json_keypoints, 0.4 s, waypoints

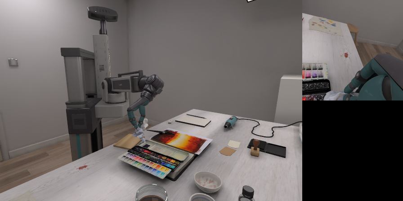R 210 -540 120, 5 -29 -95, -97 -23 2, 0, tips 16 41 122, 22 54 121, 4 49 124, -12 47 120, -28 50 106. Camera 211 -1247 383, 9 98 -20, 100 -9 0
{"arm": {"points": [203.8, -504.7, 234.5, 219.5, -537.5, 119.7, 200.0, -542.1, 120.1], "thumb": [16.0, 41.3, 122.4], "index": [22.0, 53.5, 120.7], "middle": [3.5, 49.1, 123.9], "ring": [-12.2, 47.4, 119.8], "little": [-27.8, 49.7, 106.1]}}

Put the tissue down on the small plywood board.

{"arm": {"points": [197.2, -473.8, 222.4, 196.7, -515.7, 109.4, 177.3, -511.0, 109.6], "thumb": [16.7, 58.9, 114.6], "index": [20.7, 44.6, 117.5], "middle": [5.0, 42.6, 120.1], "little": [-27.8, 49.7, 106.2]}}
